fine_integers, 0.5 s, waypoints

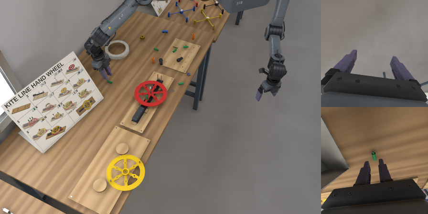R 108 -840 858, 20 16 -97, -63 77 0, 25. L 462 -18 743, 0 0 -100, 0 100 0, 94. Base. Camera 1260 -938 2097, -55 20 -81, 34 94 0
10798,-83974,85788,-9756,27223,1262,2538,46228,-1839,74318,-2,-31414,3,9400,0,0,0

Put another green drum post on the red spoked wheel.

10769,-83962,81614,-9775,27225,1250,2538,46268,-1852,74341,-9,-31418,3,9400,6,8,3
